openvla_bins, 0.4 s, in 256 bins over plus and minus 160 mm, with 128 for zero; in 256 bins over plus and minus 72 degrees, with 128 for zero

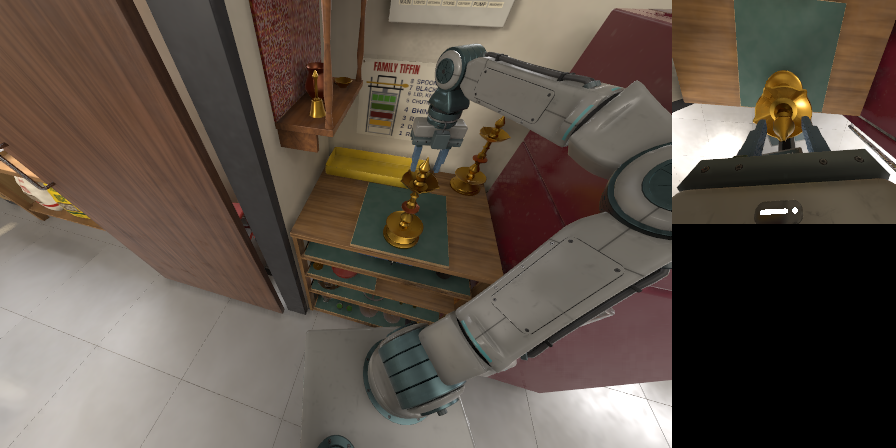R 239 -154 600, 1 65 76, 99 8 -7, 49. Base. Camera 671, 0 -65 -76

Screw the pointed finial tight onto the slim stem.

128 133 134 128 128 128 115 128 128 128
